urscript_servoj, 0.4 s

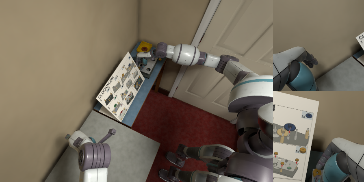R joints 21 55 -16 97 52 -50 35, 677 -449 891, 9 31 -95, 98 -22 2, 7, tips 17 38 152, 24 75 155, 9 56 79. L joints 81 66 -67 128 55 -80 61, 596 249 1149, 0 0 -100, -100 0 0, 119, tips 21 14 152, 30 -130 154, 6 -130 154. Torso joints 554. Base. Camera 347 257 1897, 21 -43 -88, -88 -47 2
servoj([0.3746, 0.9649, -0.2802, 1.6973, 0.9004, -0.8713, 0.6186]) # right
rq_move(240) # right
set_thumb([0.017, 0.038, 0.152]) # right
set_index([0.024, 0.075, 0.155]) # right
set_middle([0.009, 0.056, 0.079]) # right
servoj([1.4199, 1.1472, -1.1768, 2.2410, 0.9573, -1.4026, 1.0677]) # left
rq_move(0) # left
set_thumb([0.021, 0.014, 0.152]) # left
set_index([0.030, -0.130, 0.154]) # left
set_middle([0.006, -0.130, 0.154]) # left
set_torso([0.554])
set_base([0.000, 0.000, 0.0000])

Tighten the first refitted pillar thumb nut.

servoj([0.3426, 0.9298, -0.2436, 1.7466, 0.7287, -0.9326, 0.8260]) # right
rq_move(255) # right
set_thumb([0.025, 0.055, 0.148]) # right
set_index([0.027, 0.056, 0.148]) # right
set_middle([0.009, 0.055, 0.079]) # right
set_thumb([0.021, 0.013, 0.152]) # left
set_base([0.000, 0.000, -0.0002])
